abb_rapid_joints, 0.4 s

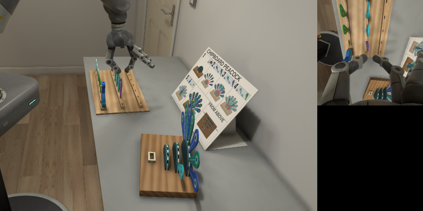R joints -42 27 25 104 -34 54 35, 339 485 180, 11 7 -99, 88 46 13, 14, tips 0 -20 176, 30 125 157, 0 17 178, -30 124 157. Torso joints 752. Base. Camera 672 -567 694, -12 84 -53, 97 21 11
MoveAbsJ [-41.9,26.6,24.6,104.5,-34.3,54.0,35.1], vmax, fine, tool0;
g_MoveTo 13.9;
Set_thumb [0.0,-19.8,175.8];
Set_index [30.3,124.5,156.8];
Set_middle [0.0,17.4,177.7];
Set_ring [-30.3,124.4,157.3];
Set_torso [751.7];
Set_base [0.0,0.0,0.0];

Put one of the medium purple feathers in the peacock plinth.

MoveAbsJ [-45.2,30.0,23.3,103.6,-36.6,52.5,38.7], vmax, fine, tool0;
Set_thumb [0.0,-19.9,175.8];
Set_index [30.3,124.6,156.7];
Set_middle [0.0,17.6,177.7];
Set_ring [-30.3,124.4,157.5];
